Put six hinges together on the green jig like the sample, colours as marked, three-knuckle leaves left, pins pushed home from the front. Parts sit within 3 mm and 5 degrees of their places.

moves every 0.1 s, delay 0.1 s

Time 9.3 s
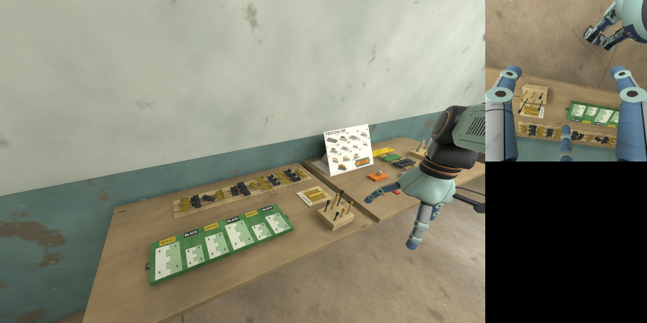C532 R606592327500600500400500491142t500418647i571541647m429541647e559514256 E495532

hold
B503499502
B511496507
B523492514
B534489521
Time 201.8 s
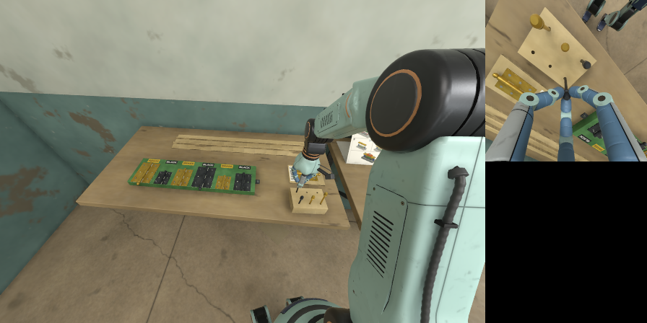C546 R559641359500600500401500484007t500488646i512506646m491505647e552521293 E488546

R500499500t500520488i474486481m525486480
R500497500m524486481
R500494500m524487482
R500491500t500514493i481489488m518490488
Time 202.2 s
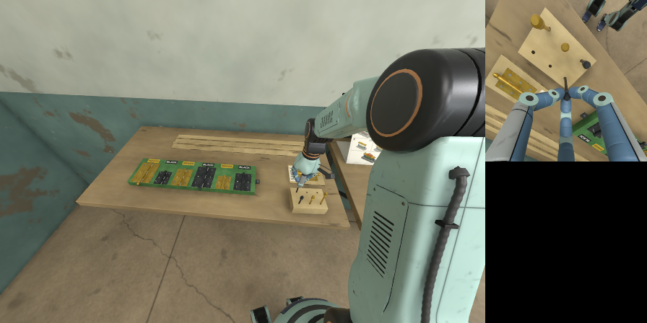C546 R559639359500600500401500484006t500489646i511507646m491505646e552521292 E488546

R500486500t500513493m517491489
R500481500
R500477500
R500477500
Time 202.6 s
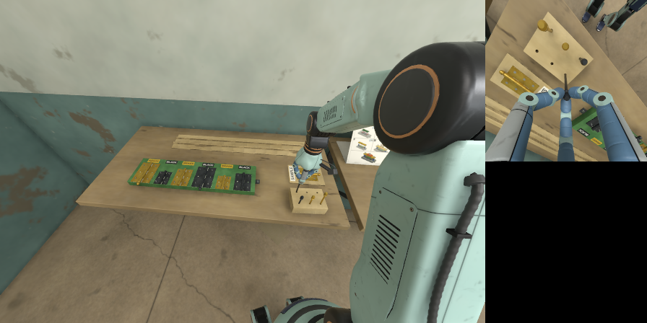C546 R559632359500600500401501484007t500489646i511506646m491505646e552518288 E488546

R500486500
R500495500
hold
hold
R499495499
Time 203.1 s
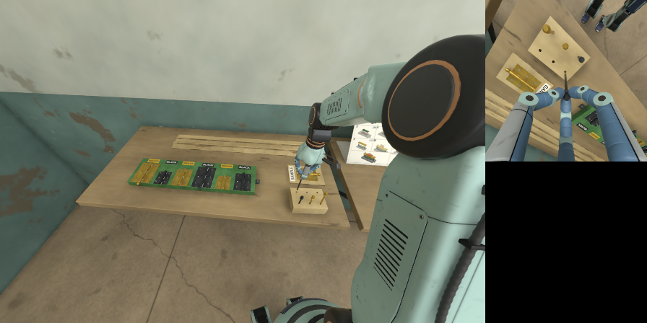C546 R559628359500600500401500484007t500489646i511506646m491505646e552517286 E488546

R496489498
R487485492
R476484485
R462488477499500500500
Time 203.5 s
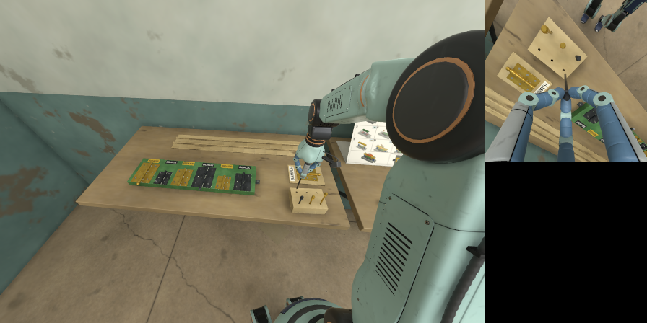C546 R555623356500600500401501484007t500489646i511506646m491505646e550515281 E488546

R452496471496500498500t500515492i480488487m519490487
R449504471483498488500t500517490i478487484m521489485
R453511475470496477500t500519489i476486482m523488483
R458517481469494465500t500520488i475485481m524487482
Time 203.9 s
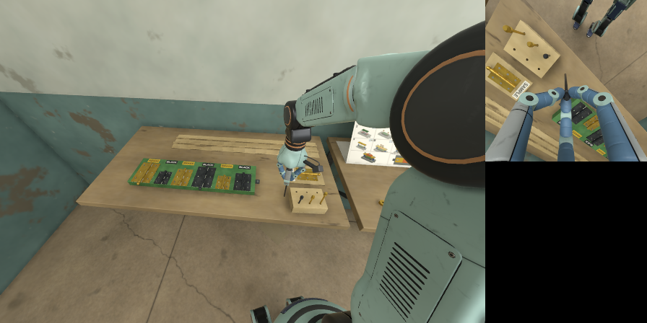C546 R536622344513598484402510481006t500489646i511506646m491505646e540517286 E488546

R462520483476490458500
R467520482487484456500
R471521481497478456500
R474522482506473459500
